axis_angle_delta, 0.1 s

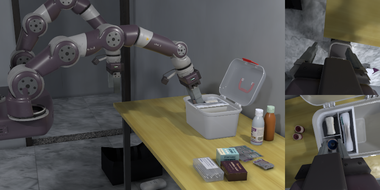R 704 -140 824, 40 -2 -91, -2 -100 1, 35. L 451 206 808, 0 0 -100, 0 -100 0, 94. Camera 62 -1403 1255, 30 91 -28, 95 -31 -1

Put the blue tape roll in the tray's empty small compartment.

right position: -0.1 0.0 -0.7; gripper: 2.5
left position: 0.0 0.0 0.0
